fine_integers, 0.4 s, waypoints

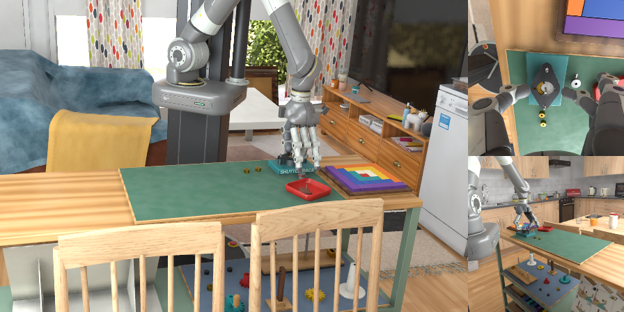R 291 480 903, -1 -1 -100, 81 58 -1, 57, tips 0 -41 165, 30 102 173, 0 39 166, -30 103 173. Base. Camera 1933 750 1494, -90 -26 -35, -29 95 6
29098,48022,90283,-14319,-27950,231,5654,0,-4107,16508,3034,10230,17319,0,3877,16565,-3034,10258,17254,0,0,0

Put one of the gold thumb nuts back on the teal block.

31036,45304,91927,-12677,-28824,161,2822,0,-2720,15792,3034,12470,15696,0,2411,15975,-3034,12505,15643,7,1,-7
